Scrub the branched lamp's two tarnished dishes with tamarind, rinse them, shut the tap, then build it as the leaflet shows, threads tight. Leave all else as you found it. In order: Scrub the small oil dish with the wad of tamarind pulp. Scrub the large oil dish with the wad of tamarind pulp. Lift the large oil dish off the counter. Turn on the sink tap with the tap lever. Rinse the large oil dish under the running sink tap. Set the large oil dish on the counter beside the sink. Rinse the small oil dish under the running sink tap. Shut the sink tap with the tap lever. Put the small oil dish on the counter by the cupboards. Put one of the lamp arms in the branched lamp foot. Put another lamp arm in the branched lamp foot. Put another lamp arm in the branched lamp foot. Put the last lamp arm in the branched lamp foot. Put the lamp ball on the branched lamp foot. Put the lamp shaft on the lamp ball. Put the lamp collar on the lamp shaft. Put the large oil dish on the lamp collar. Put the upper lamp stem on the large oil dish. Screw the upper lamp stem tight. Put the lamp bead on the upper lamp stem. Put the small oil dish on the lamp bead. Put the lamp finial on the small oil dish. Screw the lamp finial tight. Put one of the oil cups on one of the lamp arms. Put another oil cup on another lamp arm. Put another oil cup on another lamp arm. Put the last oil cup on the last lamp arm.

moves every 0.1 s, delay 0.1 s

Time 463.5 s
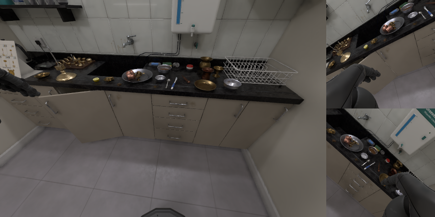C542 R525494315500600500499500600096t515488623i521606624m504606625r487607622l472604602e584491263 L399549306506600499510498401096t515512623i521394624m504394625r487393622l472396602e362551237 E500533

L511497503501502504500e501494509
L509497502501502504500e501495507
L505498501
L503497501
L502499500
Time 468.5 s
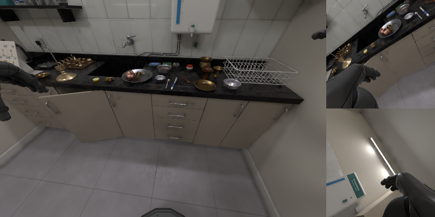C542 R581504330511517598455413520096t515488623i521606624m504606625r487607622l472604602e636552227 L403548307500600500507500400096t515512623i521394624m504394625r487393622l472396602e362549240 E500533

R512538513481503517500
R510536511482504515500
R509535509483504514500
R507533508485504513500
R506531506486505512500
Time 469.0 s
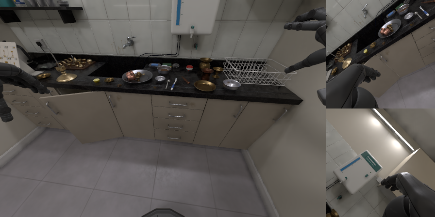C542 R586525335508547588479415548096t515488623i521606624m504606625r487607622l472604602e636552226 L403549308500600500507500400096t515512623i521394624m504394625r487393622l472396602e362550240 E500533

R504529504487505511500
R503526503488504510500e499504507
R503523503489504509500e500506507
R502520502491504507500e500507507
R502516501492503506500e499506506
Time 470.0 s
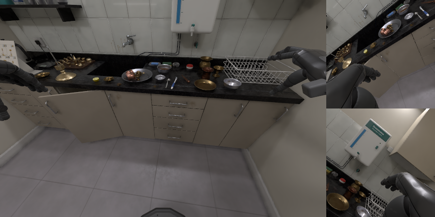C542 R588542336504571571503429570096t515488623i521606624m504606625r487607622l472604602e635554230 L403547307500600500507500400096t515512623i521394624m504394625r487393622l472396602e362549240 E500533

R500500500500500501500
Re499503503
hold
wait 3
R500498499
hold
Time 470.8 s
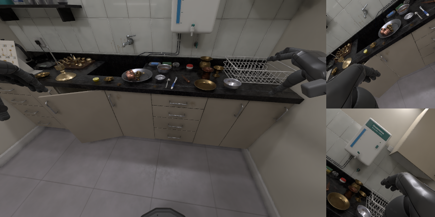C542 R588542336503571571504429571096t515488623i521606624m504606625r487607622l472604602e635554230 L403547307500600500507500400096t515512623i521394624m504394625r487393622l472396602e362549240 E500533

Re499504504
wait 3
Ri501500500r500495501
Rm501500500r500472499l501485506
Ri502500500m502500500r501440477l505454502
Rr502442452l507437477
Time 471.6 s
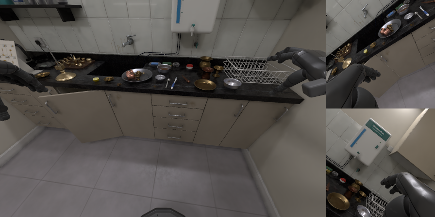C542 R588542336503571571504429570096t515488623i522606624m505606625r485573619l473585609e635554230 L403547307500600500507500400096t515512623i521394624m504394625r487393622l472396602e362549240 E500533

Rr505467448l506453454
Rr503492468l504482458
Rr500499492l500500480
Rr500500498l501500496
Rr499501498l501500497 B500501500
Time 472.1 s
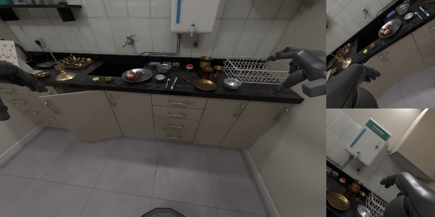C542 R588542336503571571504429570096t515488623i523606624m506606625r490540569l478539562e635554230 L403547307500600500507500400096t515512623i521394624m504394625r487393622l472396602e362549240 E500533

B502504500
R500499500l500500498 B506509499
Rl500500499 B510515498
L497501502500500500500 B514522497
L497501502 B517528497
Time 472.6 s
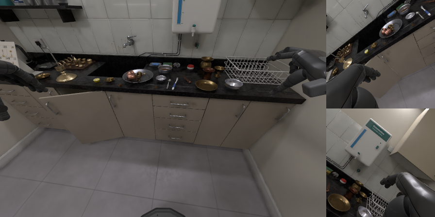C542 R587542336503571571504429570096t515488623i523606624m506606625r490541566l479539560e635554230 L403547307500600500507500400096t515512623i521394624m504394625r487393622l472396602e361549240 E500533

B521533496
B524537495
B526542495
B529547495
B532550494
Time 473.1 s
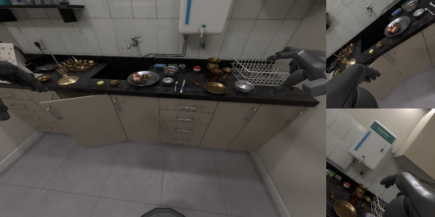C542 R588542336503571571504429570096t515488623i523606624m506606625r490541566l479539559e635554230 L403547307500600500507500400096t515512623i521394624m504394625r487393622l472396602e362549240 E500533

B535554493
B537558493
B538560493
B539562493
B540564492
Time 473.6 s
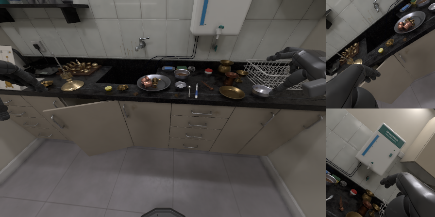C542 R588542336503571571504429570096t515488623i523606624m506606625r490541566l479539559e635554230 L403547307500600500507500400096t515512623i521394624m504394625r487393622l472396602e362549240 E500533

B541565492
B542566492
B542566492
B542566492
B541564492
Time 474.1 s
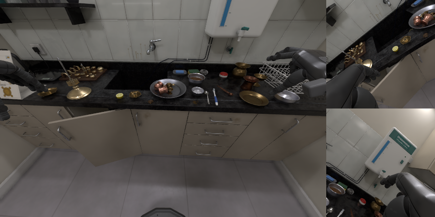C542 R588542336503571571504429570096t515488623i523606624m506606625r490541566l479539559e636554230 L403547307500600500507500400096t515512623i521394624m504394625r487393622l472396602e362549240 E500533

B539562493
B538561493
B537559493
B535555493
B532551494
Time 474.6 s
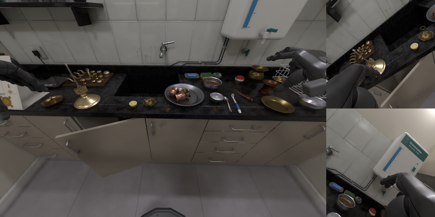C542 R588542336503571571504429570096t515488623i523606624m506606625r490541566l479539559e636554230 L403547307500600500507500400096t515512623i521394624m504394625r487393622l472396602e363549240 E500533

B530547495
R503500498500500500500 B528543495
B524539495
R502500499 B521534496
B517528497
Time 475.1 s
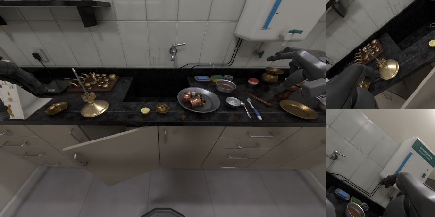C542 R588542336503571571503429571096t515488623i523606624m506606625r490541566l479539559e636554229 L403548307500600500507500400096t515512623i521394624m504394625r487393622l472396602e363549240 E500533

B515523497
B511517497
B507511498
B503505500
hold
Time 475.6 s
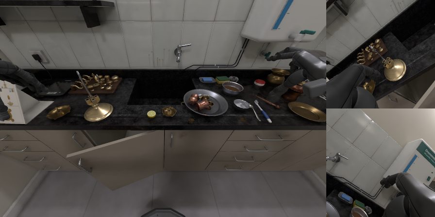C542 R588542336503571571503429571096t515488623i523606624m506606625r490541566l479539559e636554229 L404548307500600500507500400096t515512623i521394624m504394625r487393622l472396602e363549240 E500533

hold
hold
hold
hold
R491509502496498500500t500504501i501493501m500496500
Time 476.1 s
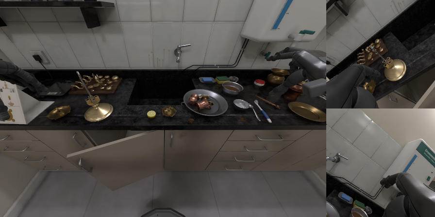C542 R588542336503571571503429571096t515488623i523606624m506606625r490541566l479539559e636554230 L403547307500600500507500400096t515512623i521394624m504394625r487393622l472396602e362549240 E500533

R482520504492497500500t500510501i501487501m500490500
R472532507488495500500t500511501i500486501m500488500
R467537509485494500500t500513500i500488500m500488500
R463541510483493500500t500512500i500489500m500488500
R462541510483493500500t500513500i500489500m500488500
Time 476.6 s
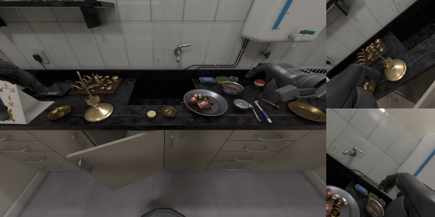C542 R575557338498583555497445583069t515504624i524586626m506590625r490541566l479539559e632564246 L403547307500600500507500400096t515512623i521394624m504394625r487393622l472396602e362549240 E500533

R463542510484493499500t500512500i500496500m500488500
R463541509484494499500t500505500i500495500m500495500
R463542509484494498500t500503500m500495500
R462542509484493498500i500499500m500499500e476515538
R462543510484493497500t500511499i499495499m500494499r500500498l500501499e474514536
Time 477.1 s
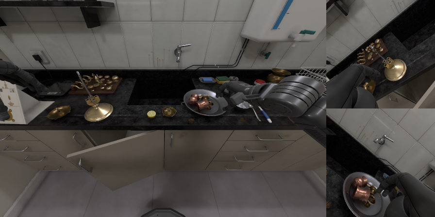C542 R556579342496595530486470594049t515514624i524578626m506579625r490541566l479539559e622574265 L403547307500600500507500400096t515512623i521394624m504394625r487393622l472396602e362549240 E500533

R463541510484493497500t499500500i500499500m501500500r500499500l500501500e472513535
R462541509484493497500t500507499i500495499m500495499r500500499l500500499e469514533
R464540508485494497500t500497500i500501500m500501500r500500501l500500501
R471532507488495497500i500501500
R479524504491496498500
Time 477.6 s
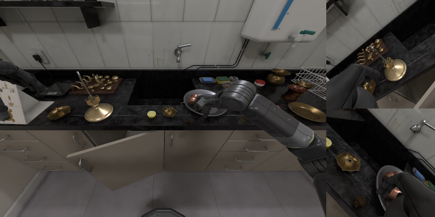C542 R539599346499600504475496597043t515518624i523576625m506576625r490540566l478539559e608580280 L403548307500600500507500400096t515512623i521394624m504394625r487393622l472396602e363549240 E500533

R489512502
hold
hold
hold
hold
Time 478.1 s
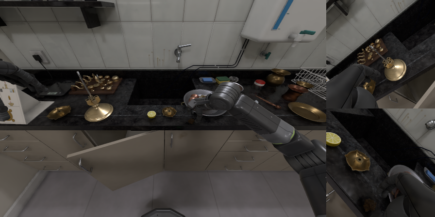C542 R536602346500600500473500596045t515517624i523577625m506577625r490540566l478539560e605581282 L403548307500600500507500400096t515512623i521394624m504394625r487393622l472396602e363549240 E500533

hold
hold
R502499499
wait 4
R499501499
R498502499
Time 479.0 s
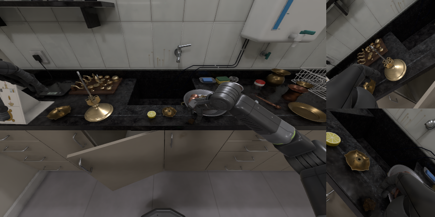C542 R536603346500600500473500596045t515517624i523577625m506577625r490540566l478539560e605581282 L403548307500600500507500400096t515512623i521394624m504394625r487393622l472396602e363549240 E500533

R497504498
R497504499
R497505499
R498505499
R500505499
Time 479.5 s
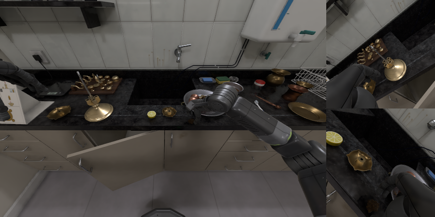C542 R534605346500600500473500596045t515517624i523577625m506577625r490540566l478539560e605583282 L403548307500600500507500400096t515512623i521394624m504394625r487393622l472396602e363549240 E500533

R501505499
R501505499
R501505499
R501505499
R501505499
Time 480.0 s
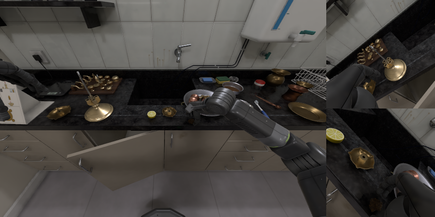C542 R534608346500600500473500596045t515517624i523577625m506577625r490540566l478539560e605584282 L403548307500600500507500400096t515512623i521394624m504394625r487393622l472396602e363549240 E500533

R501505499
R501505499
R501505499
R501505499
R500505500
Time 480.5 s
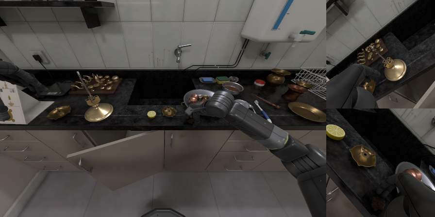C542 R535611346500600500473500596045t515517624i523577625m506577625r490540566l478539560e605585281 L403548307500600500507500400096t515512623i521394624m504394625r487393622l472396602e363549240 E500533

R500505500
R501499499
Ri501502501
Rm501501501
hold
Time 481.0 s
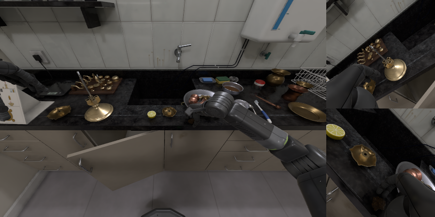C542 R535611346500600500473500596045t515517624i524576626m507578625r490540566l478539560e605586281 L403548307500600500507500400096t515512623i521394624m504394625r487393622l472396602e363549240 E500533

Ri500502500
hold
R500498499499500500500
R500496500m499500500
R500495500t500505500i500495500m500495500
hold
Ri500495500m500495500
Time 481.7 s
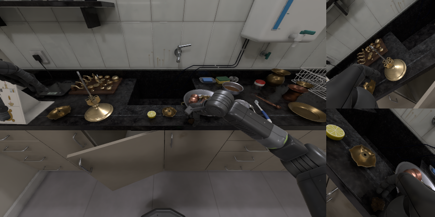C542 R534610346500600499473501596041t515519624i524576625m506575625r490540566l478539560e605585281 L403548307500600500507500400096t515512623i521394624m504394625r487393622l472396602e363549240 E500533

Rt500503500i500495500m500495500
Rt500503500i500495500m500495500
Ri500495500m500495500
Rt500503500i500495500m500495500
Rt500503500i500495500m500495500
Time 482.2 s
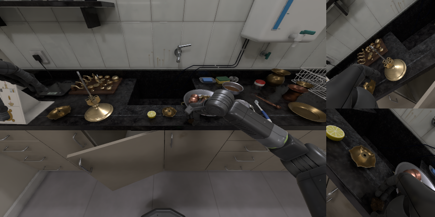C542 R534610346500600500473501596029t515524624i524568626m506567625r490540566l478539560e605585281 L403548307500600500507500400096t515512623i521394624m504394625r487393622l472396602e363549240 E500533

Rt500503500i500494500m500495500
Rt500504500i500494500m500494500
Rt500504500i500494500m500494500
Rt500504500i500494500m500494500
Rt500504500i500494499m500494499
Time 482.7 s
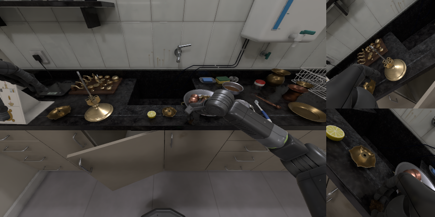C542 R534610346500600500473500596016t515529624i524559626m506559626r490540566l478539560e605585281 L403548307500600500507500400096t515512623i521394624m504394625r487393622l472396602e363549240 E500533

Rt500504500i500494499m500494499
Rt500505500i500494500m500494500
Rt500506500m500495500
Rt499506500i499494500m500494500
Rt499507500i499494499m500493499
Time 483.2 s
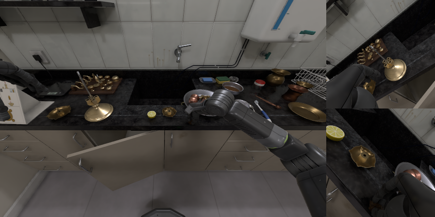C542 R534610346500600500473500596006t516532625i525553626m507553626r490540566l478539560e605585281 L403548307500600500507500400096t515512623i521394624m504394625r487393622l472396602e363549240 E500533

Rt500508499
Rt500507498
Rt501512496i498495498m499493496r500500498l501500499
Rt501516495i497492497m498491495r500500497l501500497
Rt501517495i497492497m498491495
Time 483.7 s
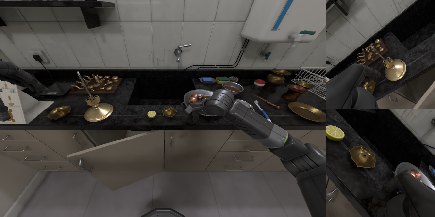C542 R534610346500600500473500596000t515535625i524549625m507549626r490540565l479539559e605585281 L403548307500600500507500400096t515512623i521394624m504394625r487393622l472396602e363549240 E500533

Rt501516495r500500497l501500497
Rr500500497l501500498
Rl501500498
Rr500500497l500500498
Rl500500498
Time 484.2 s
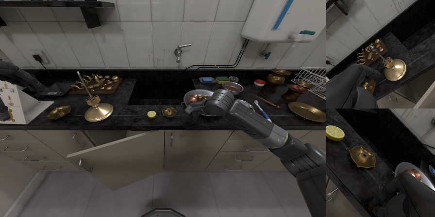C542 R534610346500600499473501596000t515537625i523548625m507549626r490540560l479540554e605585281 L403548307500600500507500400096t515512623i521394624m504394625r487393622l472396602e363549240 E500533

Rr500501497l500500498 Lr500502500
Rr500501497l500501498 Li501500500m501500500r500520501l501508504
Rl500501498 Li502500500r501551487l503537506
Rr500501498 Li502500500m502500500r502562458l507561486
Rl500501499 Lr502542447l506553460
Rr499501499 Lr502515462l505527456
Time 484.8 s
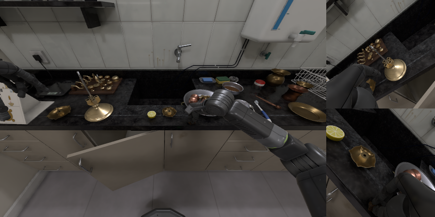C542 R534610346500600499473501596000t515537625i523548625m507549626r490541557l478541552e605585281 L403548307500600500507500400096t515512623i523395624m506394625r489455595l476448600e363549240 E500533

Rr499502499 Ll501504474
Ll500500491
R501498499 L503500500t500498501i501506501m500503500r500500497l500499495
R501489499 L512504504500502499500t500492501i501511501m500508500
R503479499 L523510510500504498500t500489501i500514501m500512500
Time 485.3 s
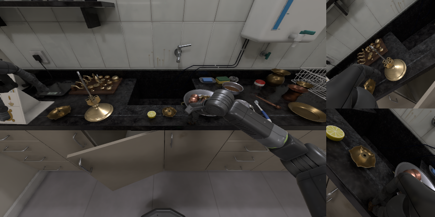C542 R534609346500600499473501596000t515537625i523548625m507549626r490543556l478541551e604585282 L404548308500600500507500400096t515511623i524398625m506396625r490460568l479461561e363549241 E500533

R510469498500499500500 L536517517500506497500t500488501i500512500m500512500l500500499
R518465496500498500500 L544522522500507497500t500488500i500511500m500512500
R527463494500497500500 L548523524500508497500t500488500i500511500m500512500
R533463493500497500500 L548523523500508496500t500488500i500512500m500512500
R535464493500496500500 L548524523501508496500t500488500i500512500m500512500
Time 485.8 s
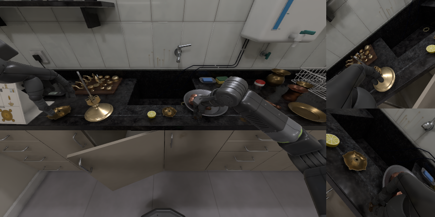C542 R542595345500600499470501595000t515537625i523548625m507548626r490543556l478541551e610577280 L422557317505600499496499400060t515492624i524418626m506415625r490460567l479461560e367550253 E500533

R533467494500496500500 L548524523501507496500t500489500i500511500m500512500e515506532
R526474495 L548524524500507496500t500490500i500506500m500511500e517506533
R518481496500498500500 L547523524500508496500t500492500i500504500m500505500e521506534
R509489497 L547524524500508496500t500497500m500503500e522509533
L547524524500508496500t500500499
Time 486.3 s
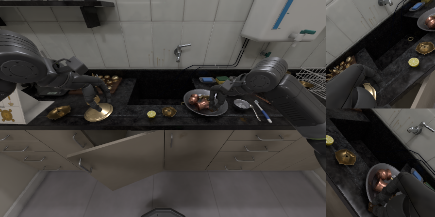C542 R554582343500600500466501594000t515537625i523548625m507548626r490543556l478541551e615572275 L445569330511599498483500401031t515477625i524431626m506430625r490460567l479461560e375554269 E500533

L547524524500508496500t500496499i500503499m500504499r500499498l500500499
L547523524500508496500t500498500i500499500m500501500r500500499
L547524524499507496500i500499500
R500499499 L547524524499507496500m500498500r500500501
L546524524499507496500l501500501
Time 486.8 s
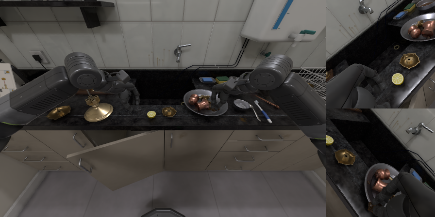C542 R555582342500600500466501594000t515537625i523548625m507548626r490543556l478541551e615571275 L468582342517598494470499405028t515475624i524431625m506432625r490460565l478461559e390560285 E500533

L546524524500508497500e535512524
L546523525500508496500e537511522
L546524525500508496500
L545524525499507496500
L543523523499507497500
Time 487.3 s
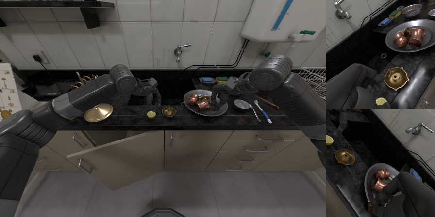C542 R555582342500600500466501594000t515537625i523548625m507548626r490543556l478541551e615572275 L491594354522597489457500410029t515475624i524431625m506431625r490460566l479461560e408567296 E500533

L536518519499505497500
L526512514500504498500
L513506507
hold
hold
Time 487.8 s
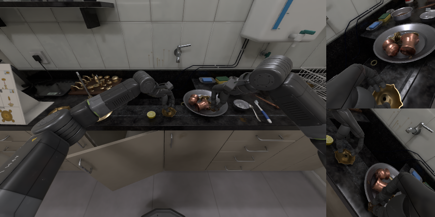C542 R555582342500600499466501594000t515537625i523548625m507548626r490543556l478541551e615572275 L505601361523596486451499413029t515475624i524431625m506431625r490460566l479461560e420570300 E500533

hold
hold
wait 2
R498499499 L497498500
R497499499
hold
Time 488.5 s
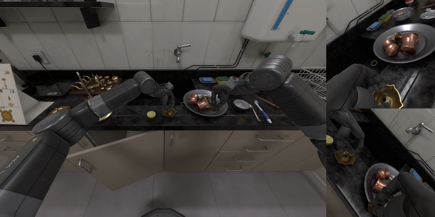C542 R554582342500600499466501594000t515537625i523548625m507548626r490543556l478541551e615572275 L504601362524596487451500413029t515475624i524431625m506431625r490460566l479461560e419570300 E500533

hold
hold
L498507500
L498516502500500499500
L497521502
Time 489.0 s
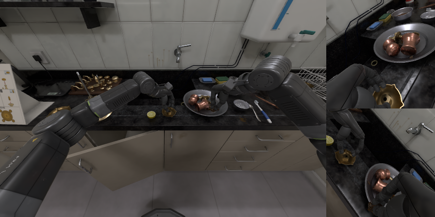C542 R554582342500600500465501594000t515537625i523548625m507548626r490543556l478541551e615572275 L504604362524596486451500413029t515475624i524431625m506431625r490460566l479461560e419571299 E500533

L498518500
L499511499
hold
hold
Lt500497500i500503500m500501501
